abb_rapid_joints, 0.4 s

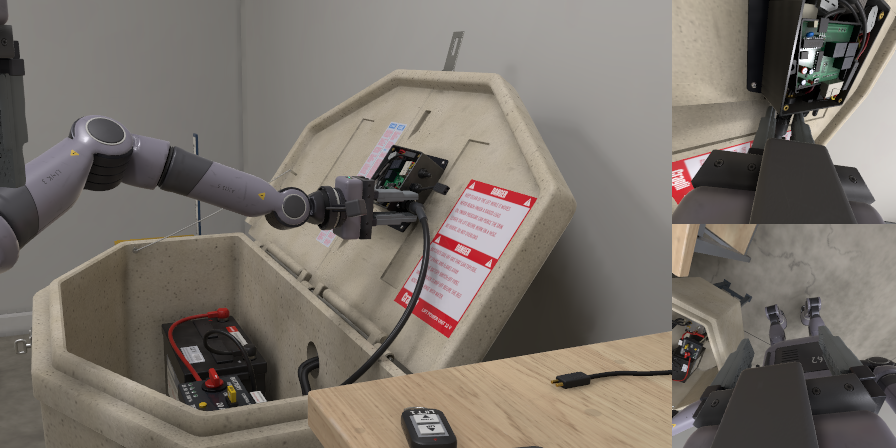R joints 158 -13 -126 50 -11 107 -128, 339 41 1135, 0 0 -100, 0 -100 0, 94. L joints 17 112 -52 70 -38 -20 -107, 379 866 972, 70 71 -5, 3 3 100, 25. Torso joints 202. Camera 738 -268 1211, -38 90 -22, 92 40 1
T_ROB_R: MoveAbsJ [158.0,-13.0,-125.5,50.0,-11.1,106.5,-128.4], vmax, fine, tool0;
T_ROB_R: g_MoveTo 94.0;
T_ROB_L: MoveAbsJ [17.2,112.0,-52.0,70.4,-38.5,-19.6,-106.9], vmax, fine, tool0;
T_ROB_L: g_MoveTo 25.1;
Set_torso [201.5];

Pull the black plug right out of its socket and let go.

T_ROB_L: MoveAbsJ [17.3,111.9,-52.0,70.2,-38.8,-19.5,-106.7], vmax, fine, tool0;
T_ROB_L: g_MoveTo 0.1;
